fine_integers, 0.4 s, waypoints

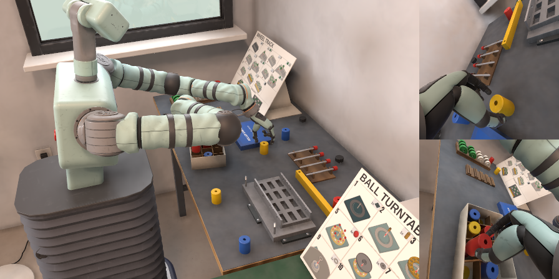R 380 91 864, -9 1 -100, 72 69 -6, 16, tips 13 19 104, 13 58 105, 6 38 53. L 629 39 833, 0 0 -100, -80 61 0, 29, tips 13 -11 104, 12 -67 105, 5 -37 62. Base. Camera 111 -1150 1648, 21 82 -53, 96 -29 -6
38029,9050,86371,-12018,-28109,367,1623,1266,1928,10436,1255,5848,10547,558,3775,5297,62887,3926,83304,13943,-28148,26,2870,1260,-1082,10422,1239,-6733,10526,543,-3690,6203,0,0,0

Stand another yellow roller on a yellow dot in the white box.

38026,9064,83173,-11907,-27876,398,133,1266,2728,10336,1355,4948,10347,560,3779,5292,62829,3917,82383,13950,-28158,29,1790,1267,-1817,10426,1240,-5881,10528,545,-3698,6173,-8,0,4
